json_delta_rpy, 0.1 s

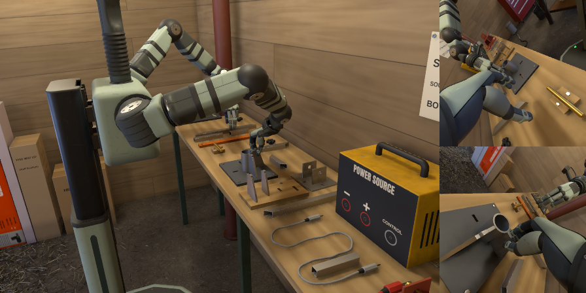R 491 -8 69, -3 6 -100, -24 97 6, 3, tips 15 35 104, 18 53 105, 4 49 103, -8 34 56. L 464 198 126, 0 0 -100, 7 100 0, 66, tips 13 0 105, 20 -79 105, 5 -79 106, -8 -34 55. Base. Camera -7 -1084 572, 29 88 -37, 94 -33 -6

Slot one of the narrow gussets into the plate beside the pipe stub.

{"right": {"position": {"x": 0.1, "y": 0.0, "z": 5.1}, "grip": 0.05, "index": {"index_x": 0.0, "index_y": 1.5, "index_z": 0.2}}}
